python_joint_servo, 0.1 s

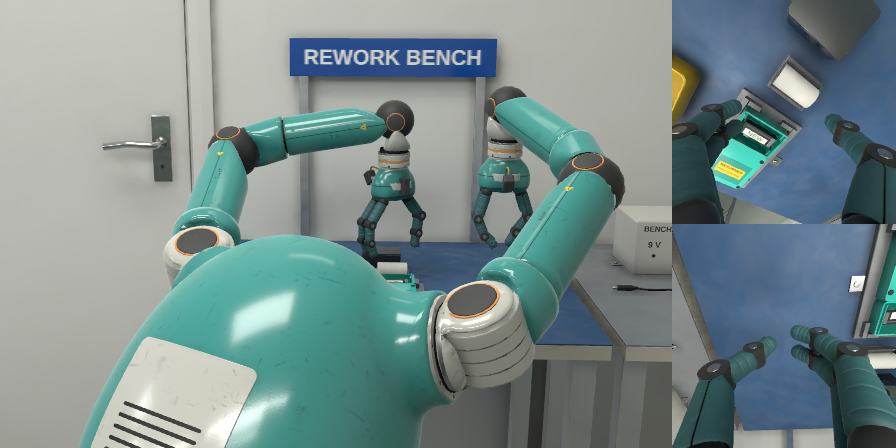R joints 149 41 -82 61 110 -104 -69, 603 -33 913, 1 1 -100, -55 84 0, 14, tips 0 -16 145, 12 15 147, -12 15 147. L joints 147 67 -86 89 -68 99 32, 561 167 880, 1 0 -100, 92 -39 1, 86, tips 0 52 145, 12 -51 146, -12 -52 146. Torso joints 219. Base. Camera -773 -641 1309, 79 56 -24, 58 -82 0
right.servo_j([2.606, 0.711, -1.432, 1.058, 1.919, -1.808, -1.199])
right.gripper.move(0.014)
right.move_thumb(0.000, -0.016, 0.145)
right.move_index(0.012, 0.015, 0.147)
right.move_middle(-0.012, 0.015, 0.147)
left.servo_j([2.567, 1.169, -1.499, 1.559, -1.185, 1.721, 0.558])
left.gripper.move(0.086)
left.move_thumb(0.000, 0.052, 0.145)
left.move_index(0.012, -0.051, 0.146)
left.move_middle(-0.012, -0.052, 0.146)
torso.move(0.219)
base.move(0.000, 0.000, 0.000)

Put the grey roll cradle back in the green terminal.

right.gripper.move(0.015)
right.move_thumb(0.000, -0.017, 0.145)
left.servo_j([2.543, 1.163, -1.478, 1.525, -1.205, 1.733, 0.366])
left.move_thumb(0.000, 0.053, 0.146)
left.move_index(0.012, -0.051, 0.147)
